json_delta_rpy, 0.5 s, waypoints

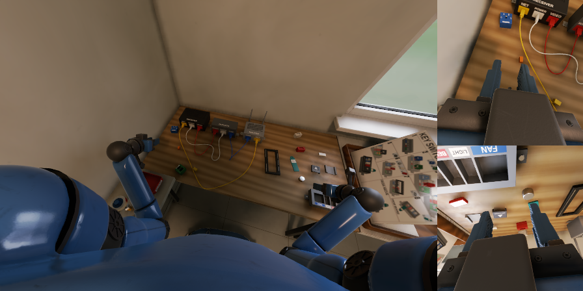R 424 -446 107, 50 0 -87, 0 100 0, 61. L 499 404 208, 74 0 -67, 0 -100 0, 29. Base. Camera 103 11 789, 58 9 -81, 15 -99 0

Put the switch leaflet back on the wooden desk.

{"left": {"position": {"x": -0.2, "y": 0.2, "z": 0.0}}, "base": {"forward": 29.2, "left": -64.1, "turn_left": 2.3}}
